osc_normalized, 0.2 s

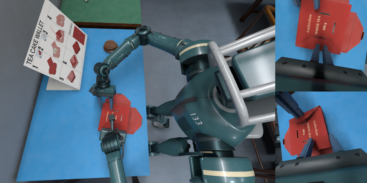R 466 -62 44, -6 65 -75, 98 -12 -18, 50. L 413 63 50, 5 -36 -93, -99 12 -10, 11. Base. Camera 346 161 798, -6 -39 -92, -100 -1 7

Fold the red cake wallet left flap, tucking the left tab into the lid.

[0.000, 0.000, 0.000, 0.000, 0.000, 0.000, 0.09, -0.002, -0.010, -0.009, 0.078, -0.006, 0.005, 0.79, 0.000, 0.000, 0.000]
